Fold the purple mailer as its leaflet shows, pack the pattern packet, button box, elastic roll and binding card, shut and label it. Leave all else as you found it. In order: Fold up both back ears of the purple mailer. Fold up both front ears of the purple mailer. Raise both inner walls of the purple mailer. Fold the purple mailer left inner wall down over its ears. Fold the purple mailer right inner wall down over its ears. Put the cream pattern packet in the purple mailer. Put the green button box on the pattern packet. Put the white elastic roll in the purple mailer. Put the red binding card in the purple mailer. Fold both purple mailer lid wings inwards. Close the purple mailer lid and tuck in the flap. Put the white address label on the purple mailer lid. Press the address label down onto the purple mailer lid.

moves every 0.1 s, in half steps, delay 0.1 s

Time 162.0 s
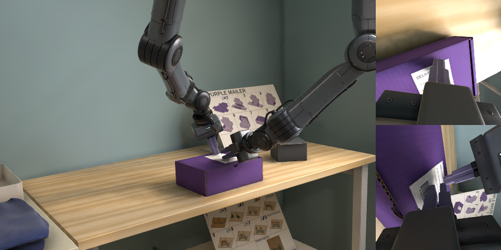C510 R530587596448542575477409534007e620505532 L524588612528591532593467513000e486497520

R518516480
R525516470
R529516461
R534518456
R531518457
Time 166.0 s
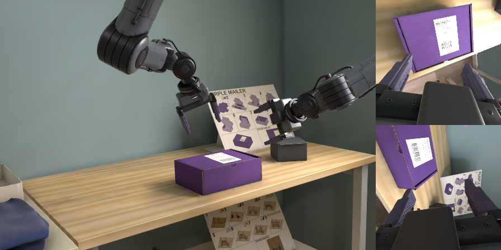C510 R561560579448543574476410535094e661493523 L513558581527591532593467514094e466495488

L496496489
hold
hold
hold
hold
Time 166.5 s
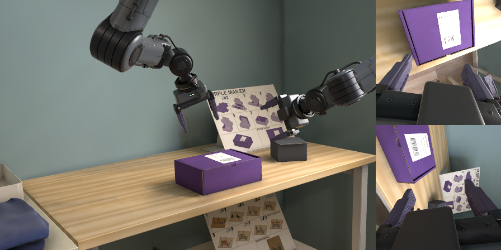C510 R565558578448543574476410535094e665491523 L512556577527591532593467514094e464494484

hold
hold
hold
hold
hold
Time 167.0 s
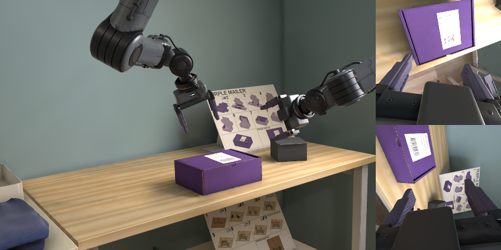C510 R565558578448543574476409535094e665491523 L512556577527591532593467514094e464494484

hold
